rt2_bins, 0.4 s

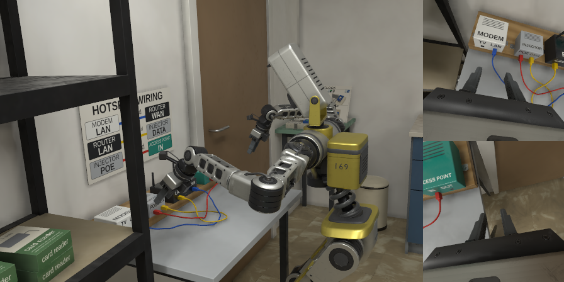R 448 -300 950, 45 0 -89, 0 -100 0, 31. L 435 431 972, 67 0 -74, 0 -100 -1, 50. Base. Camera -400 1509 1476, 49 -84 -23, -87 -50 -5

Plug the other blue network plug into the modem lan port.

1 128 128 128 128 128 128 183 128 128 128 128 128 128 139 128 128 128
